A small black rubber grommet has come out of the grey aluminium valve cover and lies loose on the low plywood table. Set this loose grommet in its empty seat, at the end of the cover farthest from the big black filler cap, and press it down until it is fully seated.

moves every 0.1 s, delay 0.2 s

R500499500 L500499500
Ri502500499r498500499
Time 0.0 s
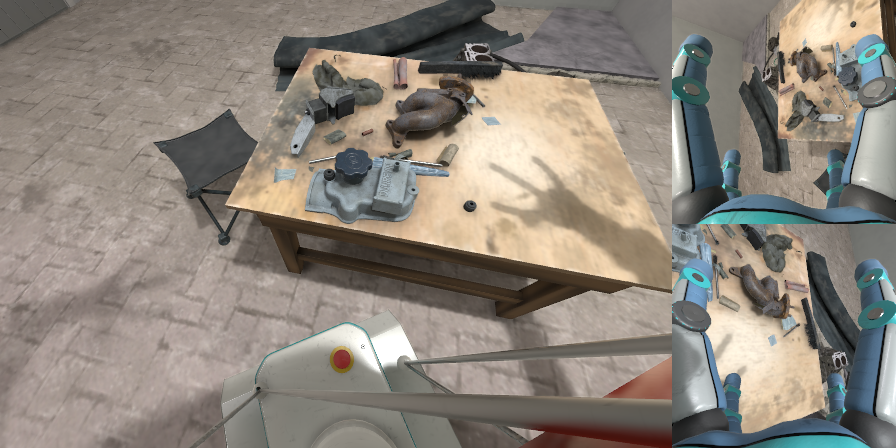C560 R597521326441550564572498569126t500427623i572500623m500572623r428500623e632498220 L453485302580543541532526409126t500573623i573500623m500427623r427500623e384511235

Ri509500496r491500496
Ri512500494r488500494
Ri519500488r481500488
Ri515500490r485500490
Ri511500492r489500492
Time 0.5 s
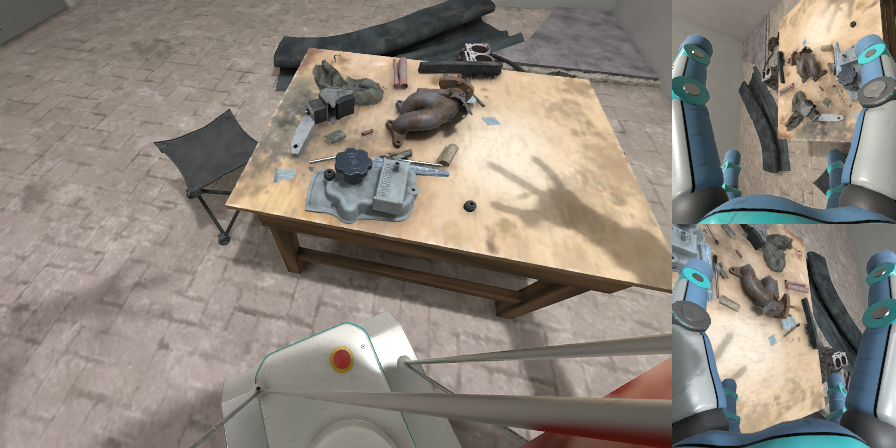C560 R597521326441550564572498569126t500427623i581500619m500572623r419500619e632498220 L453485302580543541532526409126t500573623i573500623m500427623r427500623e384511235

Ri507500495r493500495
hold
Rt500501500m500499500
R501503499500499498500t500509500m500491500
R503510499500498495500t500512500m500488500
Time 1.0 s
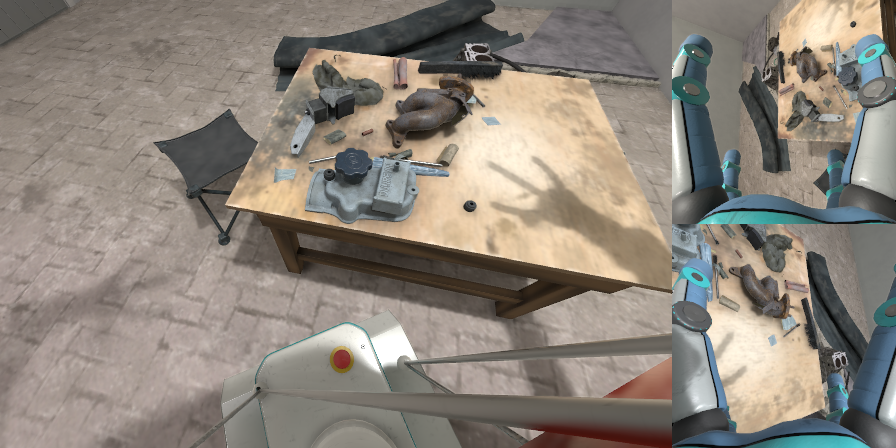C560 R597521326441550564572498569126t500427623i596500609m500572623r404500609e632498220 L453485302580543541532526409126t500573623i573500623m500427623r427500623e384511235

R505520498500496491500t500511500m500489500
R505530497501494488500t500508499m500490499
R502539494501492484500t500506500m500490500
R498545491500491481500t500505500m500489500
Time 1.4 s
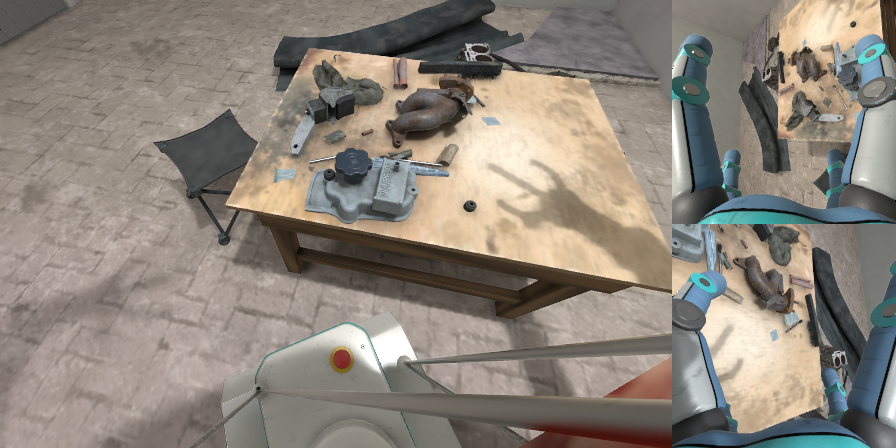C560 R599528325443555561569491572107t500440623i595500610m500560624r405500610e632499220 L453485302580543541532526409126t500573623i573500623m500427623r427500623e384511235

R491547488500491480500t500506500m500488500
R485547485501491480500t500507500m500490500
R478546482501491480500t500508500m500496500
R471544480500490480500t500508500m500497500
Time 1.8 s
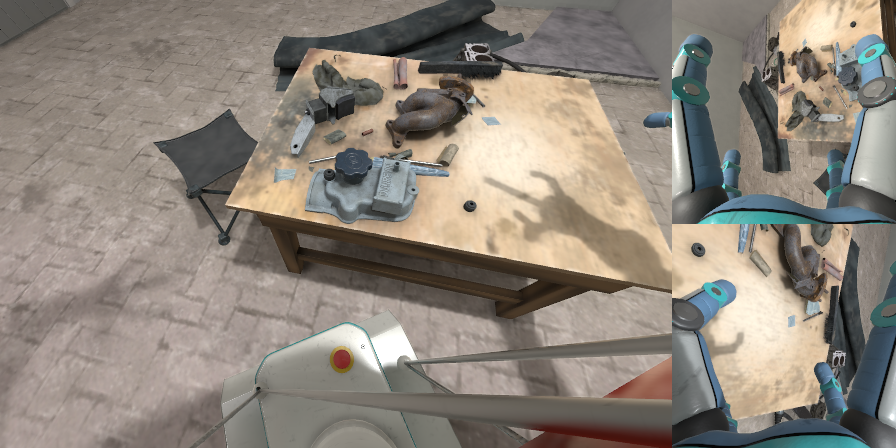C560 R596548321453569555553473580087t500447623i595500610m500547623r405500610e630501220 L453485302580543541532526409126t500573623i573500623m500427623r427500623e384511235

R466541478500490480500t500497500e474527492
R462537475500491480500t500505500i499500500m500483497r501500500
R460530475500491480500t500503500i501500499m500499500r499500499
R462524477500490480500t500504500
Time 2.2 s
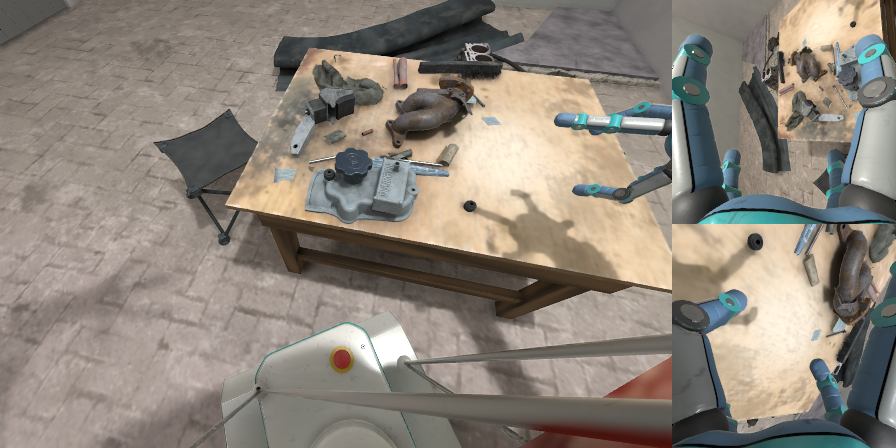C560 R585566313465579550534461586077t500454623i595500610m500544623r405500610e624508218 L453485302580543541532526409126t500573623i573500623m500427623r427500623e384511235

R467517482501491481500t500502500
R473510487501492482500i503500497r497500497
R481503494500493484500i503500497r497500497
R490499499500494487500
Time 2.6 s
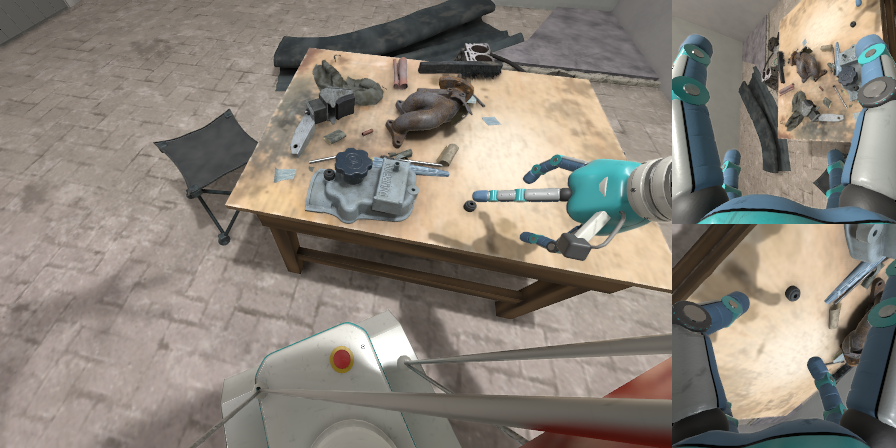C560 R569577303483586547509454588071t500456623i594500611m500541623r406500611e607519213 L453485302580543541532526409126t500573623i573500623m500427623r427500623e384511235

R496498501500496491500i502500498r498500498
R499498501500497495500
R500498501
R500498501500500499500r498500498
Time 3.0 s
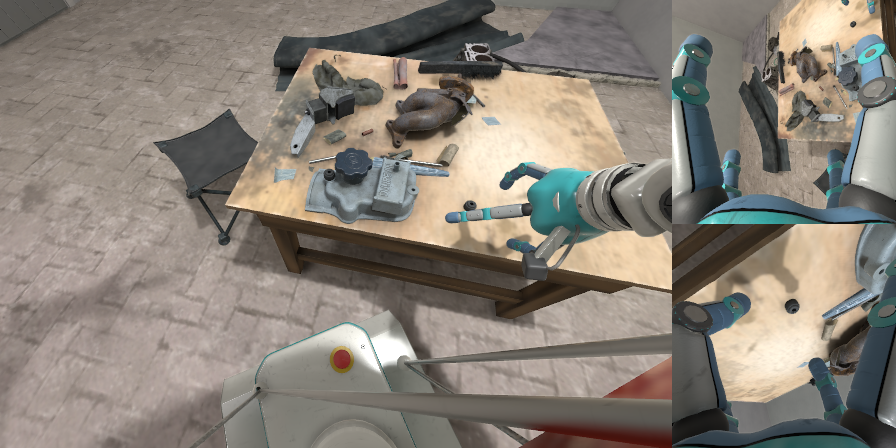C560 R564578302497588547491453588071t500457623i594500611m500542623r406500611e600524214 L453485302580543541532526409126t500573623i573500623m500427623r427500623e384511235

Ri502500498
hold
Rr498500498
Ri502500498
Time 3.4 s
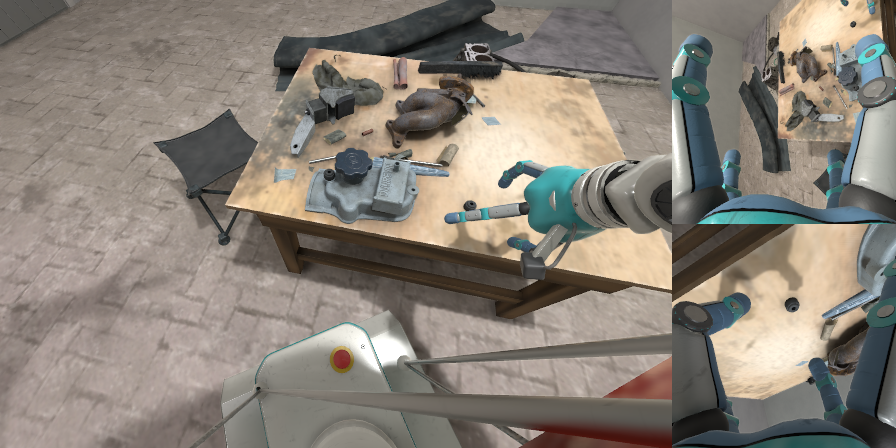C560 R564578303498588547490453588071t500457623i593500612m500542623r407500612e600524215 L453485302580543541532526409126t500573623i573500623m500427623r427500623e384511235

hold
R501498499i502500498r498500498
Ri502500498r498500498
Ri502500498r498500498
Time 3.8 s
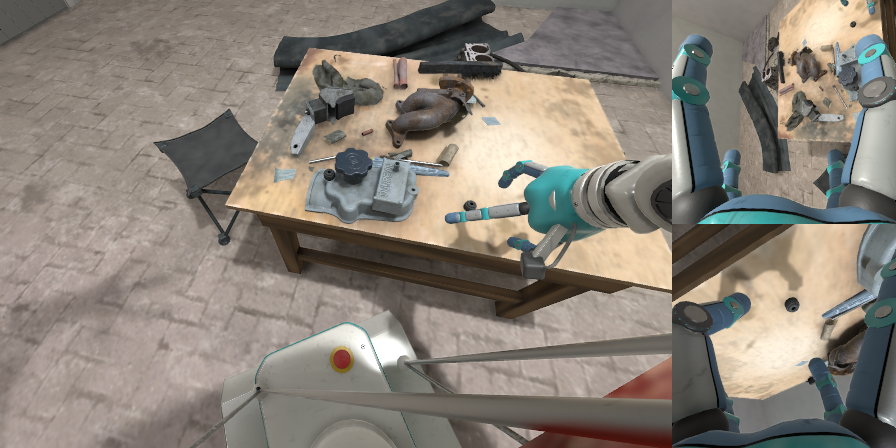C560 R564578303498588547490453588071t500457623i591500613m500542623r408500613e600524215 L453485302580543541532526409126t500573623i573500623m500427623r427500623e384511235

hold
Ri504500497r496500497
R500499501t500505500i506500495m500495500r494500495
R500501505498499501500t500512500m500488500r494500495
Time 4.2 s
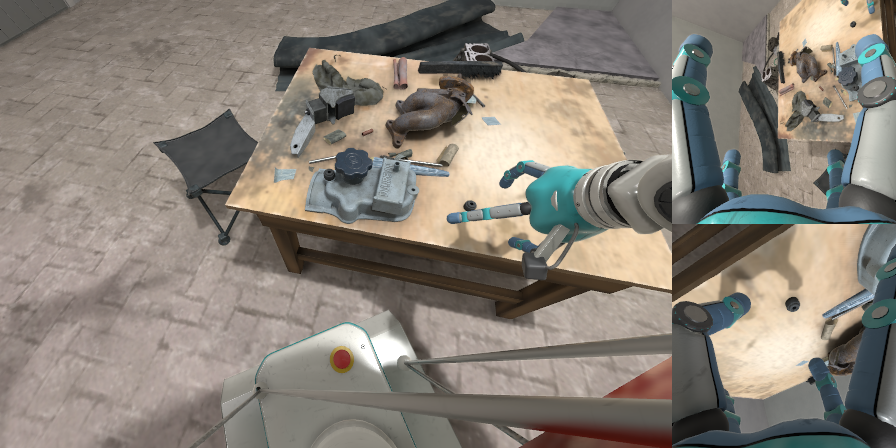C560 R564578302498588547490453588071t500457623i590500614m500542623r410500614e600524215 L453485302580543541532526409126t500573623i573500623m500427623r427500623e384511235

R500503510495499501500t500512500i504500496m500488500
R501506516491500502500t500513500m500487500
R501509521487500503500t500505498i501500499m500493498
R501511525485499503500t500517494i500500499m500477491r502500501
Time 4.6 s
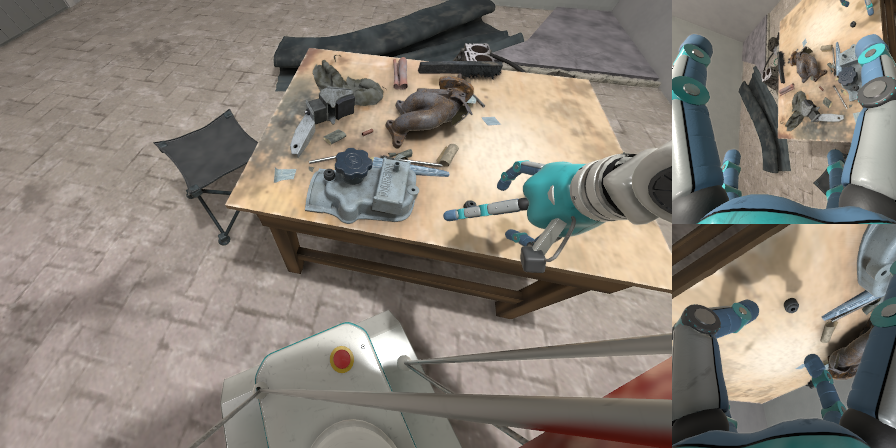C560 R564579305496591542490458590050t500468624i595500610m500532624r404500609e601527222 L453485302580543541532526409126t500573623i573500623m500427623r427500623e384511235

R501513527484499503500t500504499i503500497m500494498r500500499
R500516527483499504500t500514495i501500499m500482492r501500501
R500517524484499504500t500495503i504500496m500507504r498500498
R500515518486499503500i503500497
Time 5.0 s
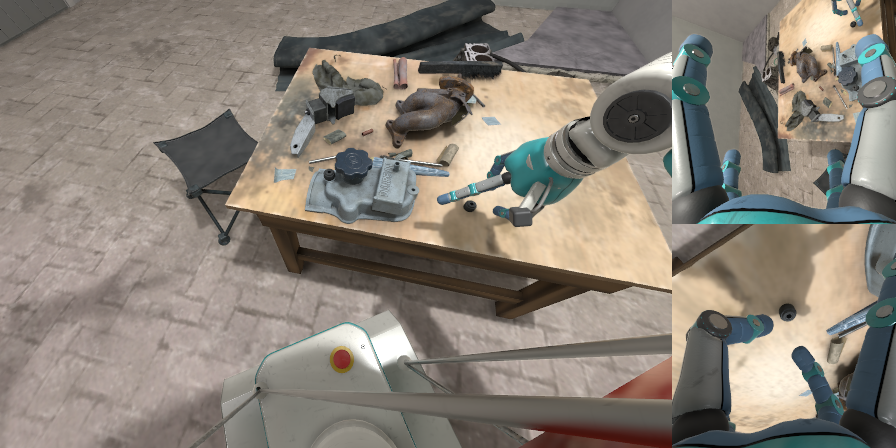C560 R564585316491598520490479597024t500480621i592500612m500517619r406500610e601533244 L453485302580543541532526409126t500573623i573500623m500427623r427500623e384511235

R500513511489499502500
R501510505493499502500r497500498
R501506502496500501500r497500497
R500502500
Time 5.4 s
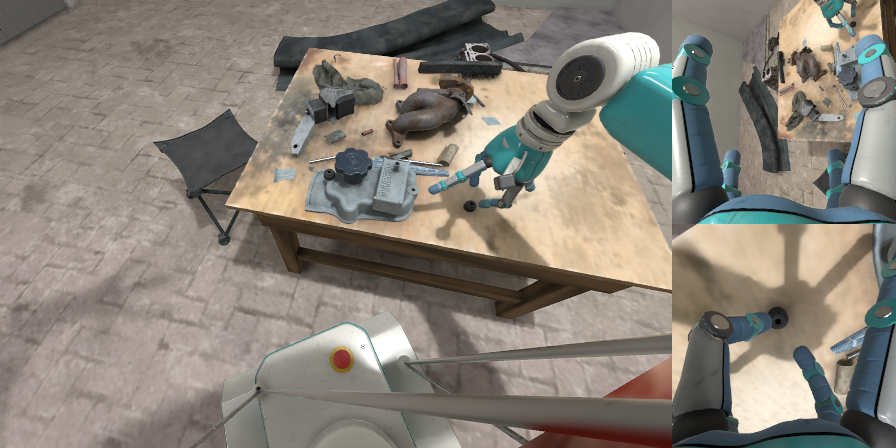C560 R564592322487599502489497599032t500477623i592500612m500522622r407500611e599534255 L453485302580543541532526409126t500573623i573500623m500427623r427500623e384511235

R500500500r499500499
hold
hold
R500501498t500501500i505500496
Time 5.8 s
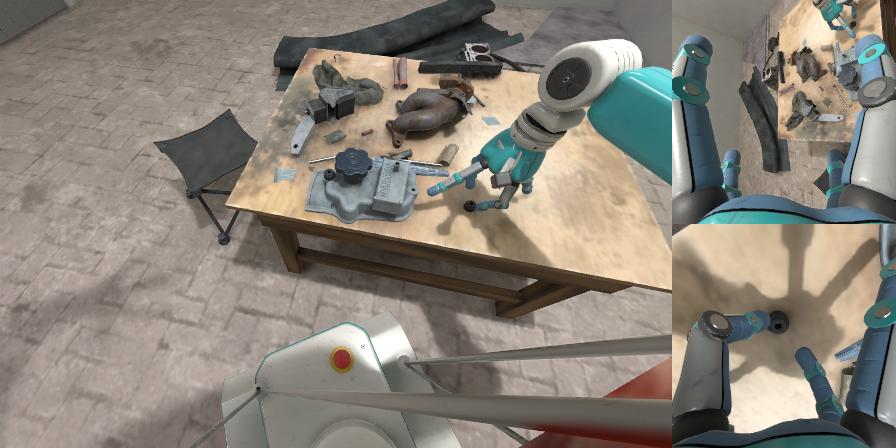C560 R564594323486599498489500599034t500476623i592500612m500524623r404500608e599534257 L453485302580543541532526409126t500573623i573500623m500427623r427500623e384511235

R499504495t500504499i503500497m500495499r502500502
R499508495t500502500i504500496m500499500r500500501
R499510496t500503499i502500498m500496499r501500501
R499508498t500499501i502500498m500501501r500500499
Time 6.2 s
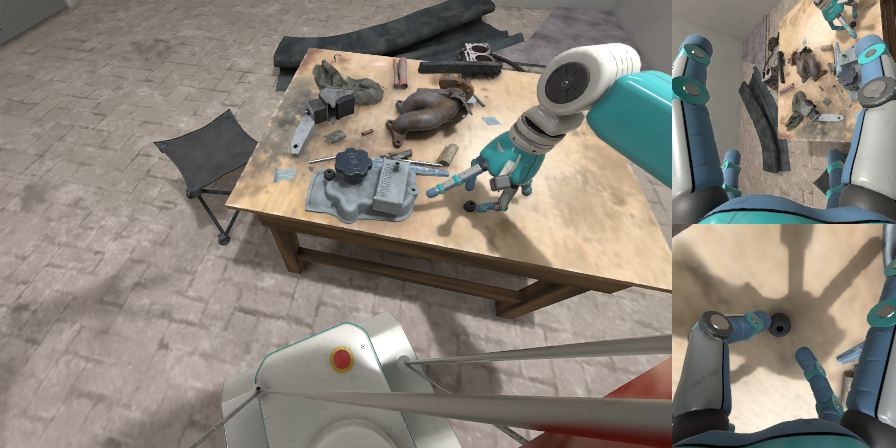C560 R564595322486599498489500599033t500477623i593500611m500523623r404500609e599534256 L453485302580543541532526409126t500573623i573500623m500427623r427500623e384511235

R500504499i502500498r499500499
R500501500
Ri502500498
Ri502500498
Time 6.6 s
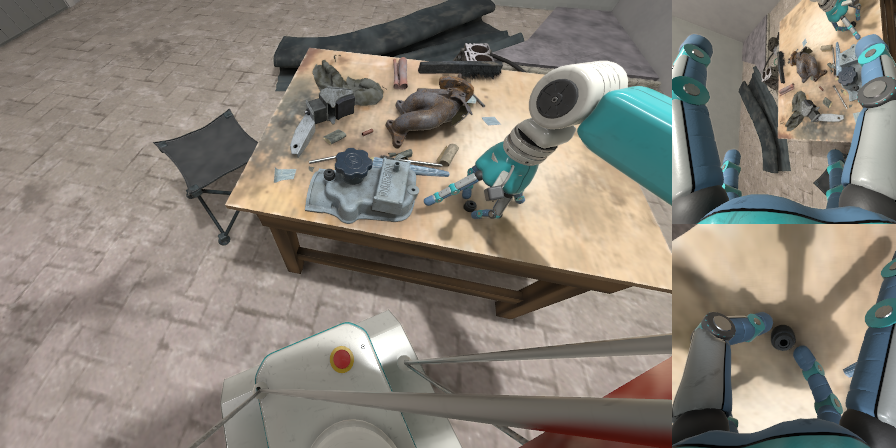C560 R564599321486599498489500599031t500478623i592500612m500522623r406500611e598535255 L453485302580543541532526409126t500573623i573500623m500427623r427500623e384511235

Rt500505500i505500496m500495500
Rt500506500
Rt500506500m500494500
Rt500506500i503500497m500494500
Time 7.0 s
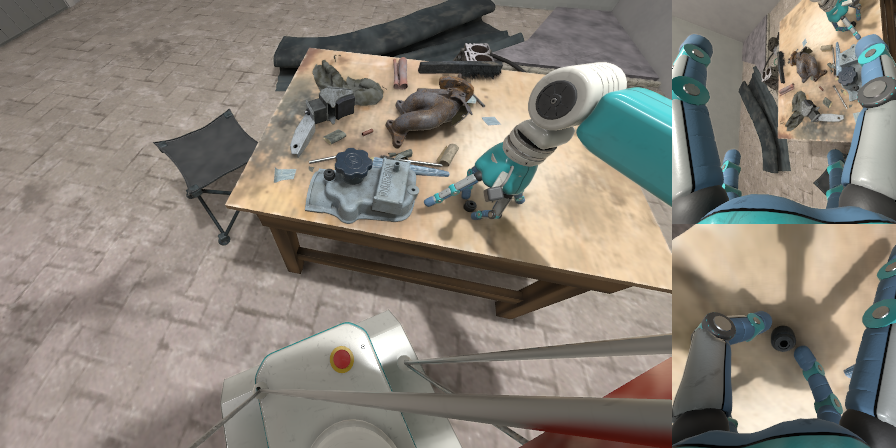C560 R564599321486599498489500599027t500480624i592500612m500520624r405500610e598535255 L453485302580543541532526409126t500573623i573500623m500427623r427500623e384511235

Rt500506500m500494500
Rm500496499
Rt500504497i501500499m500494496r500500499
Ri499500500m500493496r501500501
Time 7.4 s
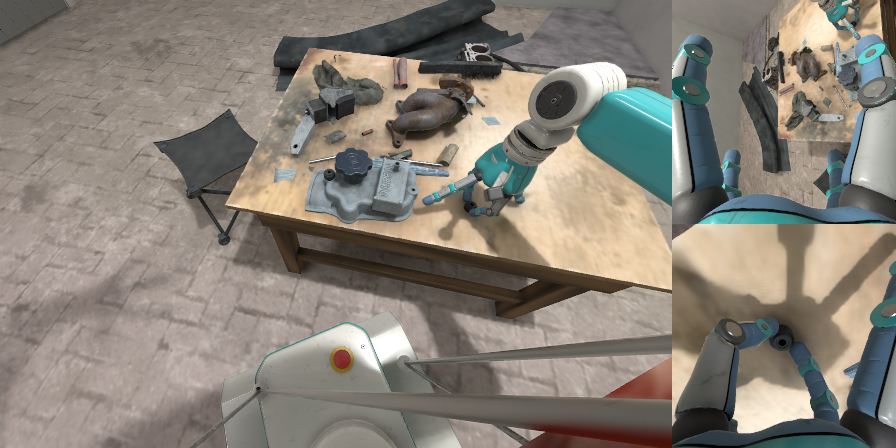C560 R564599321486599498489500599017t500485624i594500610m500516624r405500610e598535255 L453485302580543541532526409126t500573623i573500623m500427623r427500623e384511235

Ri499500501r502500502
Ri499500501m500495498r502500501
Rr502500501
hold
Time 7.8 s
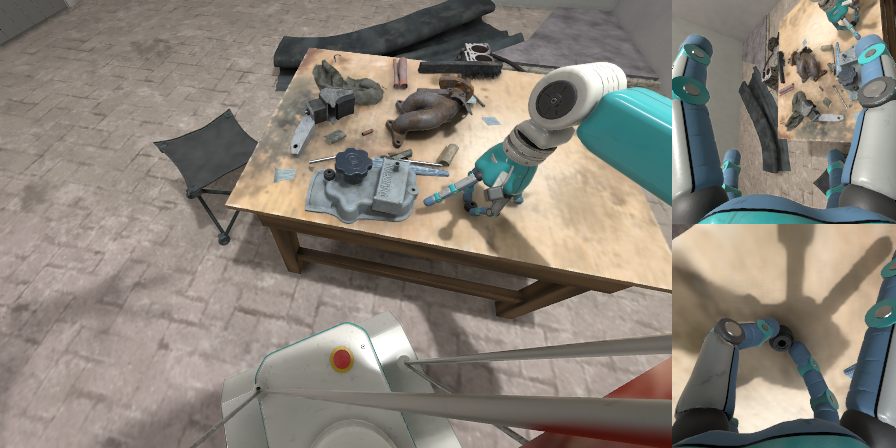C560 R564599321486599498489500599016t500485623i591500613m500515623r407500612e598535255 L453485302580543541532526409126t500573623i573500623m500427623r427500623e384511235

Ri499500500r504500503
R500498500
R500493500
R500487500i496500503
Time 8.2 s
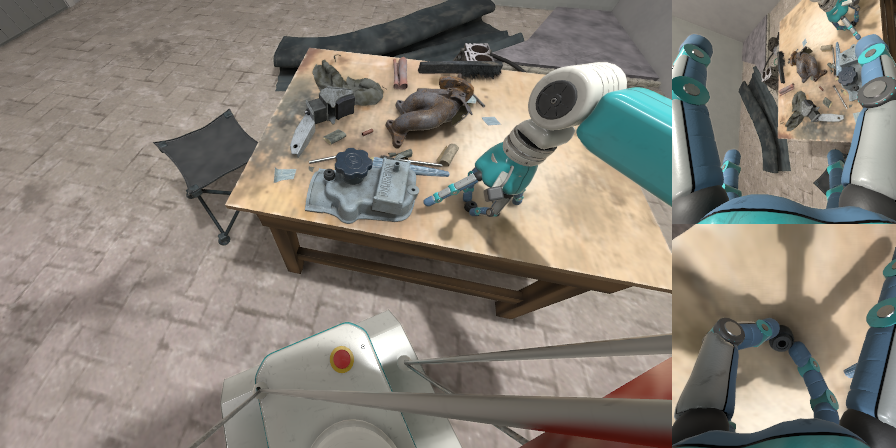C560 R564599321486599498489500599016t500485623i591500613m500515623r410500613e598535255 L453485302580543541532526409126t500573623i573500623m500427623r427500623e384511235

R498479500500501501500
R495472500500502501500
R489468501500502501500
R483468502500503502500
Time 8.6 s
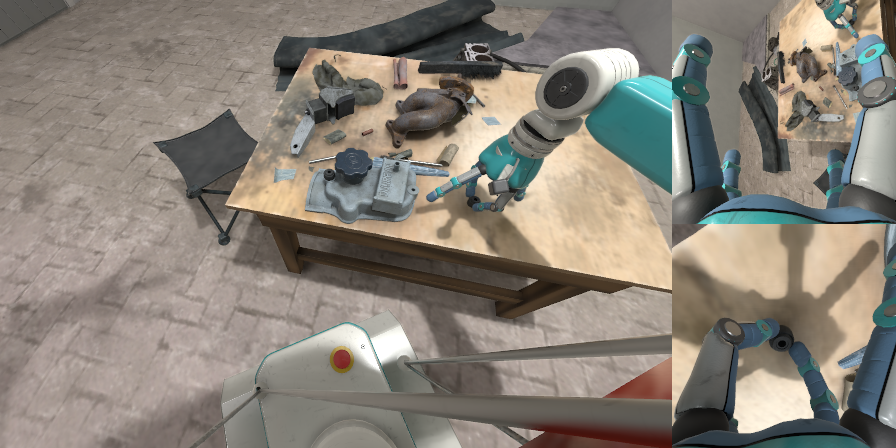C560 R563592321485599498490500600016t500485623i587500615m500515623r413500616e599534255 L453485302580543541532526409126t500573623i573500623m500427623r427500623e384511235

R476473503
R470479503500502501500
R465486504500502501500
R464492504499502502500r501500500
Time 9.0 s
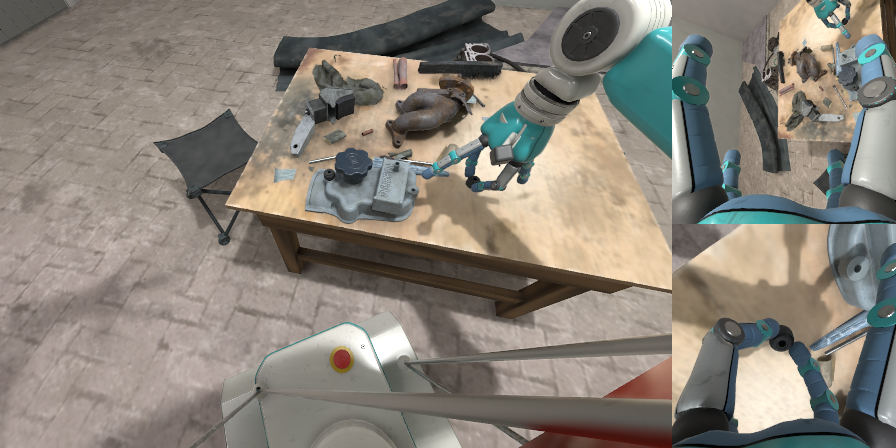C560 R555580322484599499493500600016t500485623i586500616m500515623r413500616e595536259 L453485302580543541532526409126t500573623i573500623m500427623r427500623e384511235

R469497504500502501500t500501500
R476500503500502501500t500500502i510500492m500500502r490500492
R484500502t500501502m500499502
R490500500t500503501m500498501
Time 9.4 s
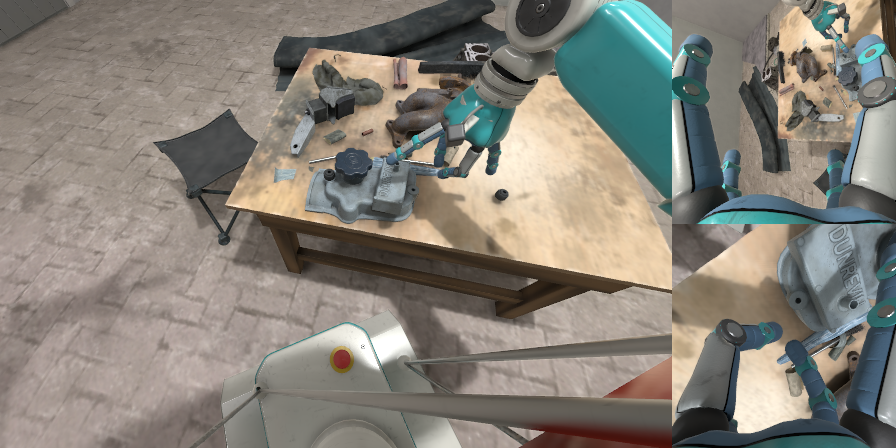C560 R542577324482598499496500600008t500489621i586500616m500511621r414500616e587538263 L453485302580543541532526409126t500573623i573500623m500427623r427500623e384511235

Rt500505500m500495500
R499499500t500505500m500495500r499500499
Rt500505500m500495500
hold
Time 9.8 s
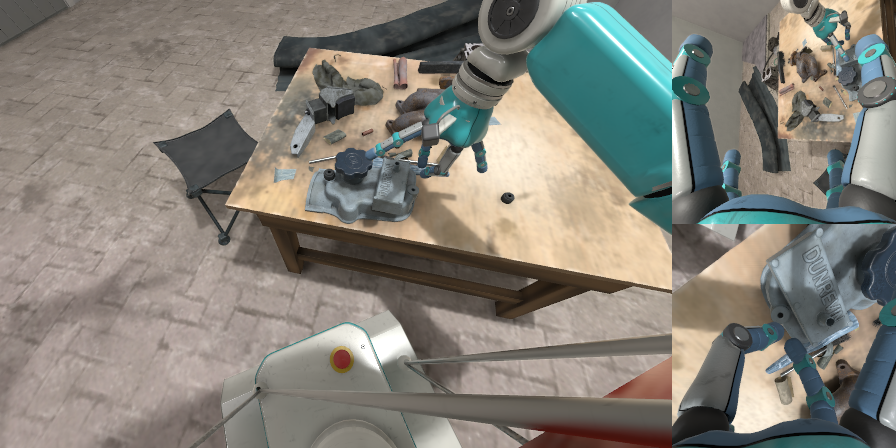C560 R537578324481598499497500600004t500491623i595500609m500509623r404500609e584538264 L453485302580543541532526409126t500573623i573500623m500427623r427500623e384511235

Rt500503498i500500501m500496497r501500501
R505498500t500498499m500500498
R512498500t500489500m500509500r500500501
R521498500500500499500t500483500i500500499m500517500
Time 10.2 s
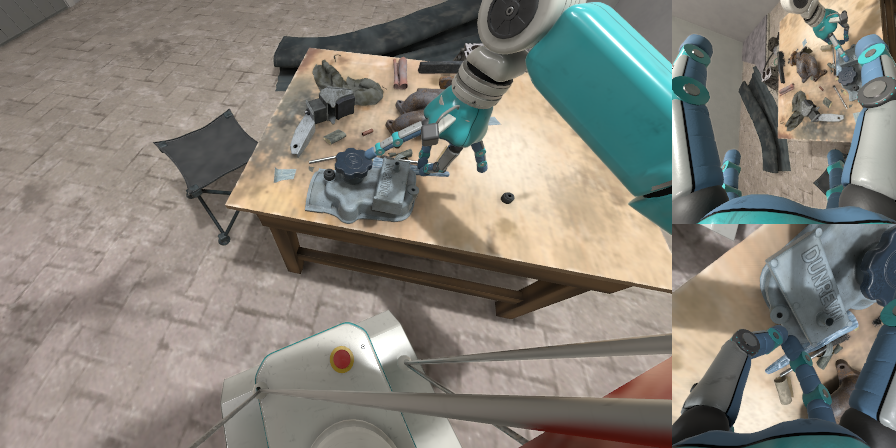C560 R537578325481598499497500600000t500495623i597500608m500506623r404500609e584538264 L453485302580543541532526409126t500573623i573500623m500427623r427500623e384511235

R528498500t500484500m500517501
R535499500
R539499500500500499500i502500498r498500498
R541501500i502500498
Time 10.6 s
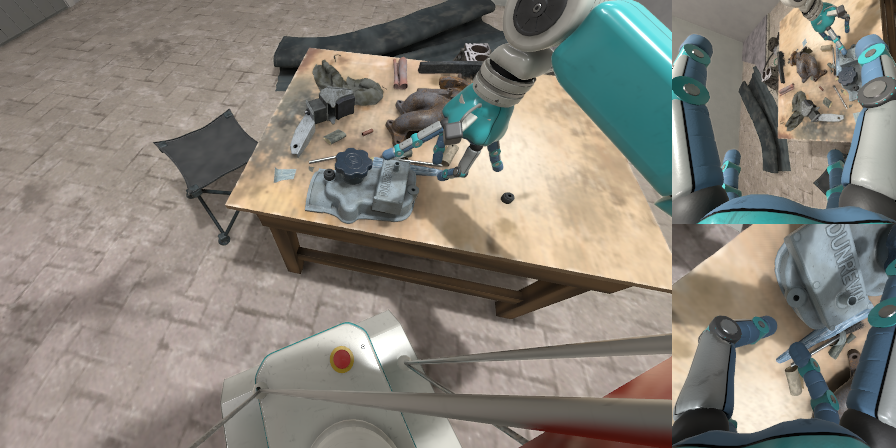C560 R545578325482598499497500600024t500480623i594500611m500518623r405500610e589537263 L453485302580543541532526409126t500573623i573500623m500427623r427500623e384511235

R541502501500500499500i502500498
R541505501501500499500i502500498
R540508500i502500498
R538513500500500499500i502500498
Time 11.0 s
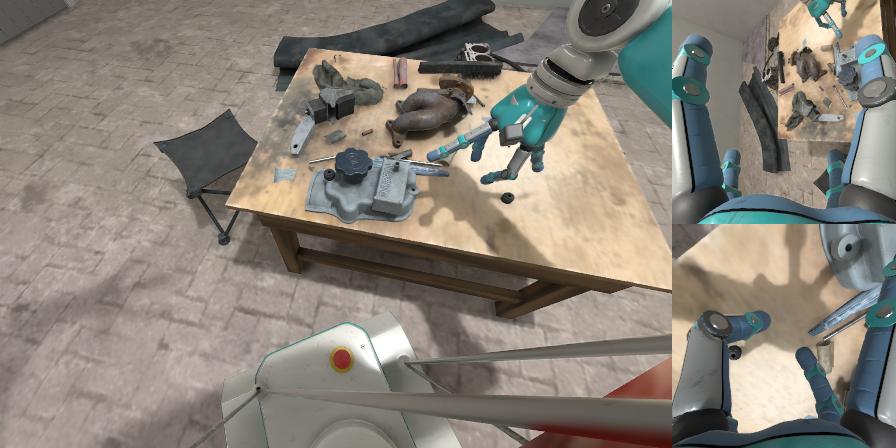C560 R565579325483599499497500600034t500476623i592500612m500524623r405500610e601533258 L453485302580543541532526409126t500573623i573500623m500427623r427500623e384511235

R535517501500500498500i502500498
R526520500i502500498
R516521499
R508516499500500499500
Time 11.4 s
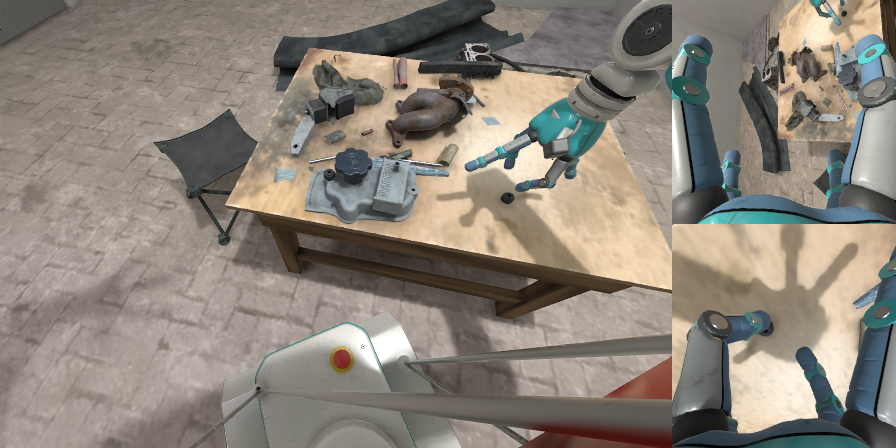C560 R581585325485599500497500600035t500476623i591500613m500524623r405500610e607530255 L453485302580543541532526409126t500573623i573500623m500427623r427500623e384511235

R503510500i504500497
R500505500
hold
Ri503500497
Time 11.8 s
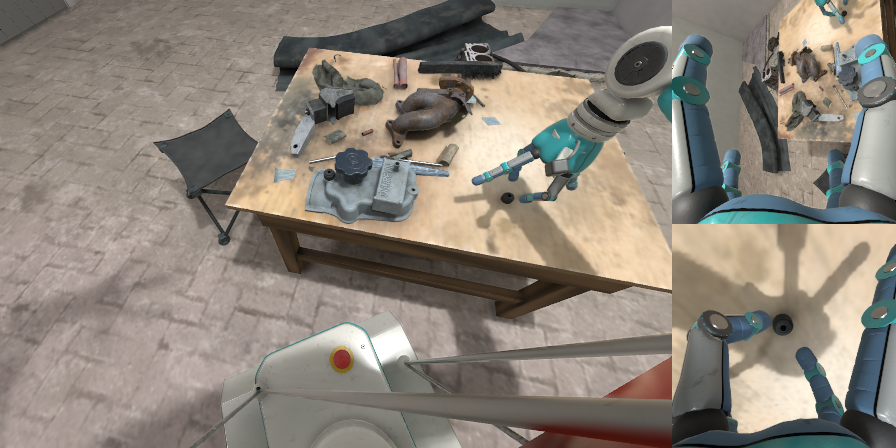C560 R584592325486599499497500600035t500476623i591500613m500524623r405500610e607531255 L453485302580543541532526409126t500573623i573500623m500427623r427500623e384511235

R500498500i503500497
Ri503500497
hold
R500500500t500501500m500497499r499500499
R500502500t500503499i502500498m500494498r501500500
R500505501t500501500i503500497m500498499r499500499
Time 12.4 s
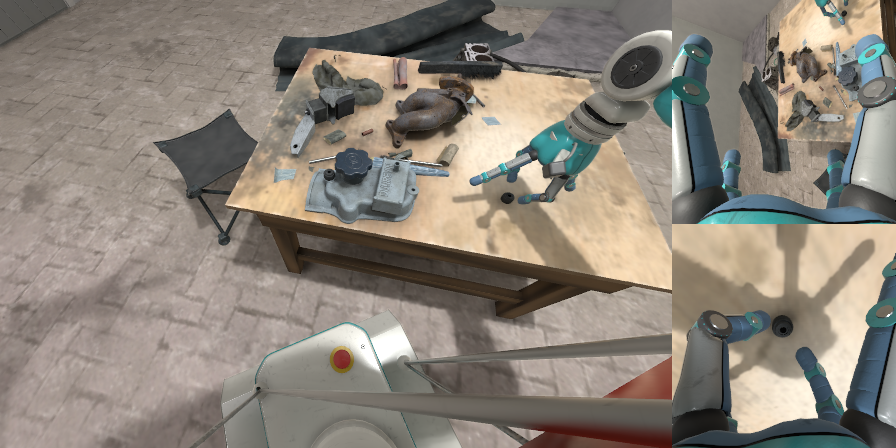C560 R584592325486599500497500600035t500476623i593500612m500524623r405500610e607531255 L453485302580543541532526409126t500573623i573500623m500427623r427500623e384511235

R500508501t500503499i502500498m500496499r500500499
R500510501t500499500i504500496m500500501r497500497
R500510500t500502499i502500498m500497499r499500499
R500508500t500499501i506500495m500503501r497500497
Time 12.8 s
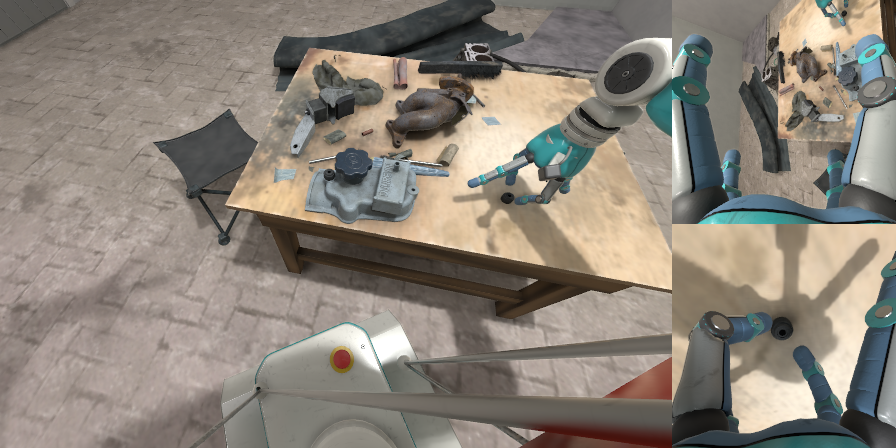C560 R584596326486599499497500600028t500479622i592500612m500520622r407500612e606531256 L453485302580543541532526409126t500573623i573500623m500427623r427500623e384511235

R500505500
R500502500i505500495m500503501
Ri502500498
Ri501500499
